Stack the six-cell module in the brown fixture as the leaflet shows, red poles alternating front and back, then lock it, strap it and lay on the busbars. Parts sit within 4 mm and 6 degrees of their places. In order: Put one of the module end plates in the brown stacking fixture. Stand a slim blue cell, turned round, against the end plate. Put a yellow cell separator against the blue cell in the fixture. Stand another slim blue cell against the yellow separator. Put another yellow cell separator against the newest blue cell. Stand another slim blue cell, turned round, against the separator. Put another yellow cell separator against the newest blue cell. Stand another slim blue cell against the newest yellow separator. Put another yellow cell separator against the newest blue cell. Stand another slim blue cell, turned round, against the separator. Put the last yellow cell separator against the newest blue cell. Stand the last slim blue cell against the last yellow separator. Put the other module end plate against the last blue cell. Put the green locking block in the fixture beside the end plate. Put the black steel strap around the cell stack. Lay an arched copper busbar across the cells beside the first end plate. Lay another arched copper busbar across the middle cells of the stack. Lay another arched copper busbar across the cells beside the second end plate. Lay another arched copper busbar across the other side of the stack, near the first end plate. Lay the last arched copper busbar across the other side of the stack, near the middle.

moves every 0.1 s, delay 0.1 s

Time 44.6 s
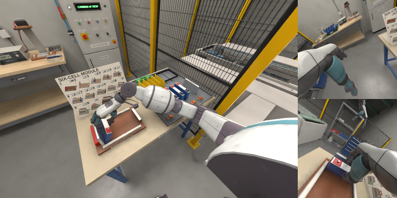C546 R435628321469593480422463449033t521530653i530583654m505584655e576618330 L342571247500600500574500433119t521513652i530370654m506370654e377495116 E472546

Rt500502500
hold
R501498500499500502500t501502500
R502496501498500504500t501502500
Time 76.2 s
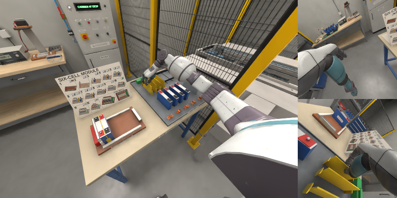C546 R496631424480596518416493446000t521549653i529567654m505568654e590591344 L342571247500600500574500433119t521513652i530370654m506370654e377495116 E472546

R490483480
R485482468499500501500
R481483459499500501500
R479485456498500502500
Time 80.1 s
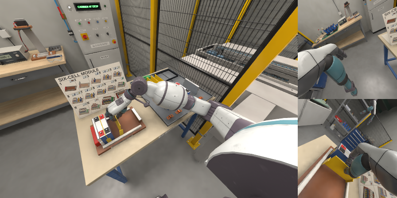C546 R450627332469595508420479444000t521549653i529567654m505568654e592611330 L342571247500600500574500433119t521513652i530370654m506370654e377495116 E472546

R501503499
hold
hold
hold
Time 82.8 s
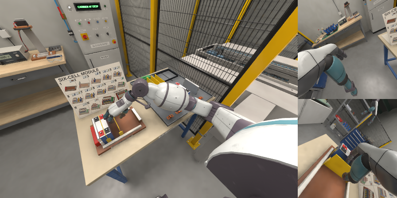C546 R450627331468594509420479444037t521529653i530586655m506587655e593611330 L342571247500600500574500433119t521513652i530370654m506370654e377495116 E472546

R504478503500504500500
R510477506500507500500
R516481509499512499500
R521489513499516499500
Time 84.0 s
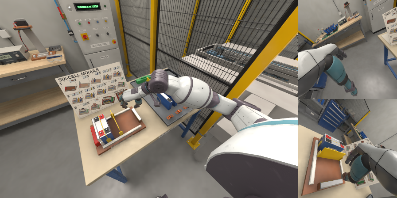C546 R473615346482596521402482501037t521529653i530586655m506587655e614601324 L342571247500600501574500433119t521513652i530370654m506370654e377495116 E472546

R523497516499518499500
R522498515499518499500
R522498515499518499500
R522498515499518499500
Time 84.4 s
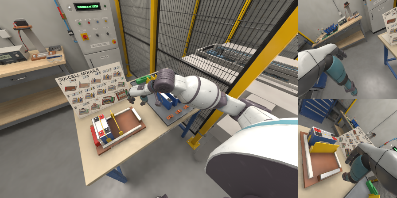C546 R482614353490597522405484526037t521529653i530586655m506587655e620598321 L342571247500600501574500433119t521513652i530370654m506370654e377495116 E472546

R522498515499518499500
R522499515499517499500
R522499515499517499500
R522499515499518499500
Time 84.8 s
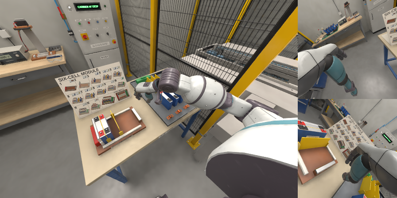C546 R492613359496597522414485549037t521529653i530586655m506587655e625597318 L342571247500600501574500433119t521513652i530370654m506370654e377495116 E472546

R522499515498518500500
R522499515498518500500
R522500515499517500500
R522501515499517499500
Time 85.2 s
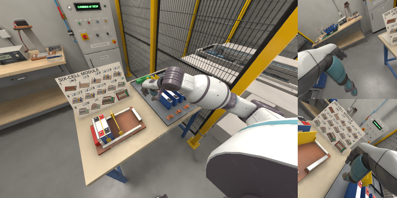C546 R501613365501598519429487569037t521529653i530586655m506587655e628596316 L342571247500600500574500433119t521513652i530370654m506370654e377495116 E472546

R522500516499517499500
R522500516498518500500
R522501515499518500500
R522501515499518500500
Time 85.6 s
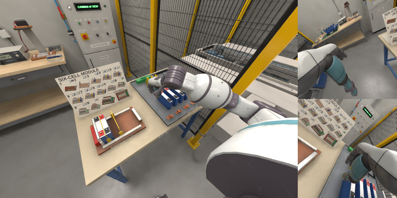C546 R510613371504599516448488584037t521529653i530586655m506587655e629596315 L342571247500600500574500433119t521513652i530370654m506370654e377495116 E472546

R523501516499518500500
R523501516498518500500
R523502516499517500500
R522503515499517500500e500500500
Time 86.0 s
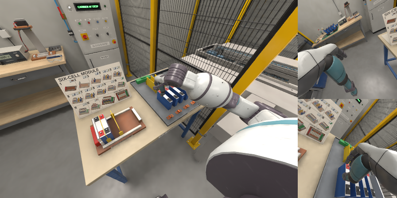C546 R519613377507599513470490595037t521529653i530586655m506587655e629597314 L342571247500600500574500433119t521513652i530370654m506370654e377495116 E472546

R522503515499518500500
R522502515499518501500
R522502516499517501500
R523503516499517501500
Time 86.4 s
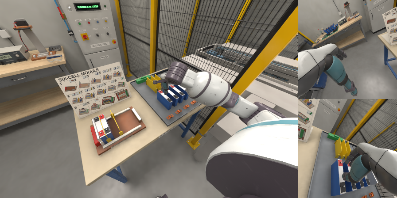C546 R528615383508599510494491599037t521529653i530586655m506587655e629597314 L342571247500600500574500433119t521513652i530370654m506370654e377495116 E472546

R523503516499518501500
R524504516499519501500
R524503517500519501500
R525504517500519501500
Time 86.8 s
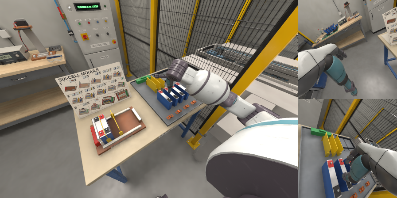C546 R538616390508600506520493598037t521529653i530586655m506587655e628599313 L342571247500600500574500433119t521513652i530370654m506370654e377495116 E472546

R526504517500520501500e495503503
R526504517499520501500e495502504
R526504518500520501500
R526504518500520501500
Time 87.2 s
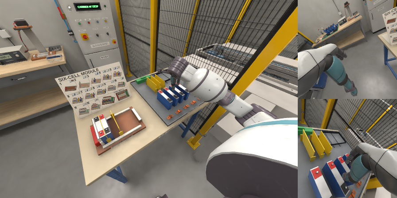C546 R548617397507600503546494589037t521529653i530586655m506587655e626601314 L342571247500600500574500433119t521513652i530370654m506370654e377495116 E472546

R526504518500520501500
R526503518500520501500e495499506
R525505517501519501500e504484509
R523506516501518501500e511473511
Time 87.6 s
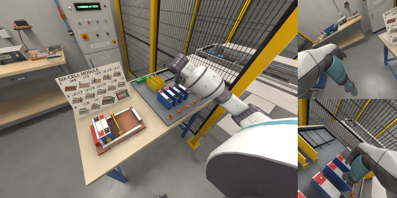C546 R559619404505600501569496572037t521529653i530586655m506587655e623602315 L342571247500600500574500433119t521513652i530370654m506370654e377495116 E472546

R521507514501516501500e511474510
R516506511500512501500e507481507
R511505507500508501500e503490504
R505502504500505501500e501495502
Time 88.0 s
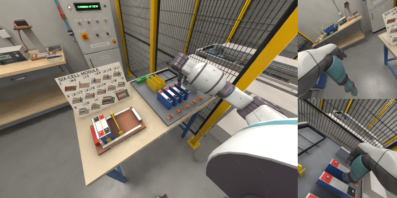C546 R566622409504600501582496557037t521529653i530586655m506587655e627593319 L342571247500600500574500433119t521513652i530370654m506370654e377495116 E472546

R502502501500502500500
hold
hold
hold
hold
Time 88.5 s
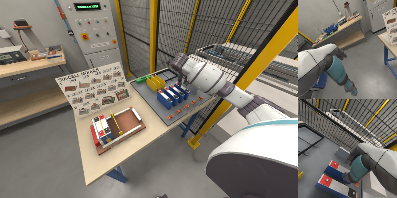C546 R567622409504600501584496555037t521529653i530586655m506587655e627592319 L342571247500600500574500433119t521513652i530370654m506370654e377495116 E472546

R500504500
R500509500
R500516499
R500519500
R500518500501499500500
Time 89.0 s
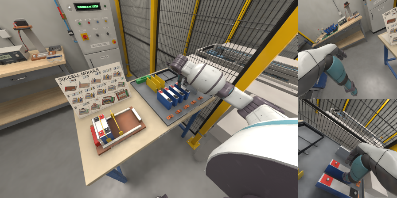C546 R567625409504600501584497555037t521529653i530586655m506587655e627593319 L342571247500600500574500433119t521513652i530370654m506370654e377495116 E472546

R500513500
hold
hold
hold
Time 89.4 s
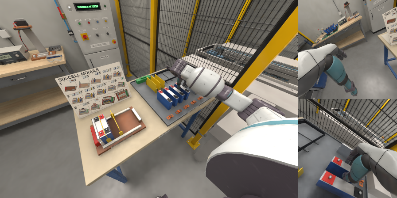C546 R567631409504600502583496555037t521529653i530586655m506587655e628595317 L342571247500600500574500433119t521513652i530370654m506370654e377495116 E472546

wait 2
Rt501504500i500497500m500496500
Rt501505500i500495500m500495500
Rt500505500i500495500m500495500
Rt500504500i500495500m500495500
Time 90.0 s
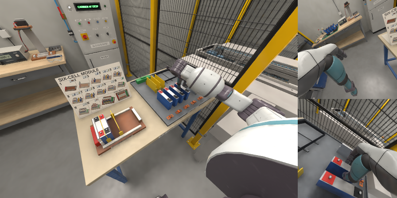C546 R567631409503600502583496555031t521532653i530584655m506584655e628595317 L342571247500600500574500433119t521513652i530370654m506370654e377495116 E472546

Rt500504500i500495500m500495500
Rt500504500i500498500m500498500
Rt501508498i500494499m500497499
Rt502518494i500488496m500494497
Rt502526491i500483494m500491496
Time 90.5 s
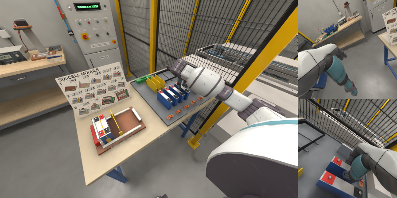C546 R567631409504600502583496555023t522536653i530579655m506580655e628595317 L342571247500600500574500433119t521513652i530370654m506370654e377495116 E472546

hold
R500497500t502526491i500483494m500490496
R500492500
R499480499
R498464499500499500500e502485508
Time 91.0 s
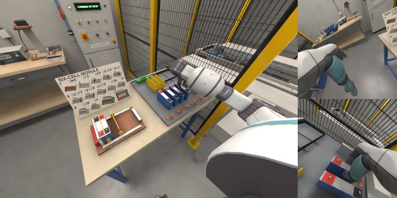C546 R567630409503600502583496555021t521537653i530578654m505579654e628595317 L342571247500600500574500433119t521513652i530370654m506370654e377495116 E472546

R496451498500497500500e508468513
R495443496500496500500e513451516
R493445493500494499500e514452513
R490453492500491499500e510465508
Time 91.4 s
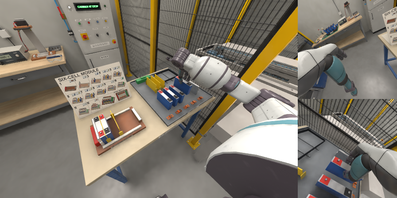C546 R566612408504600502581496559021t521537653i530578654m505579654e630584321 L342571247500600500574500433119t521513652i530370654m506370654e377495116 E472546

R485467489500488499500e507481503
R482478487501485500500
R479487485501482499500
R478493484501481499500
